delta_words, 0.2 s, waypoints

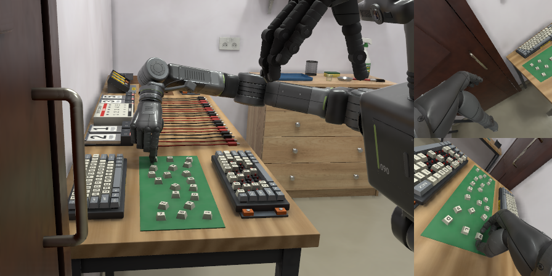R -123 370 1057, 0 100 0, -1 0 -100, 11, tips 15 29 124, 15 65 125, 6 44 75, -10 41 66, -22 39 60. L 133 67 523, 0 100 0, 99 0 16, 96, tips 15 12 123, 21 -106 124, 4 -106 125, -13 -107 122, -28 -104 102. Base. Camera 387, 1 29 96, 100 -4 0

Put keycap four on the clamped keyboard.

R left 1 down 1 close 5t500503500i500496500m500500500r500500500l501500499 L right 0 B500500500
